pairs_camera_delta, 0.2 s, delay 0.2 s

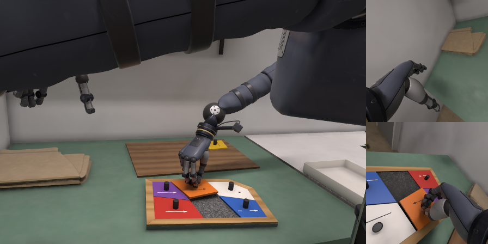R 40 181 892, -1 98 21, -66 15 -74, 8, tips 15 37 124, 24 60 125, 6 59 125, -10 43 56, -22 42 51. L -226 -35 539, -7 96 27, 96 14 -26, 96, tips 15 12 123, 21 -106 124, 4 -106 125, -13 -107 122, -28 -104 102. Base. Camera 456, 7 -96 -27

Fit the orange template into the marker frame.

R: position x=+1 y=+7 z=+3 rotation rx=+1.6 ry=-0.9 rz=+3.5 grip=-8 thumb thumb_x=+0 thumb_y=+10 thumb_z=-4 index index_x=-1 index_y=-6 index_z=-2 middle middle_x=+0 middle_y=-4 middle_z=-2 ring ring_x=+0 ring_y=+0 ring_z=+0 little little_x=+1 little_y=-1 little_z=+1 | L: position x=+0 y=+0 z=+0 | base forward=+0 left=+0 turn_left=+0.0
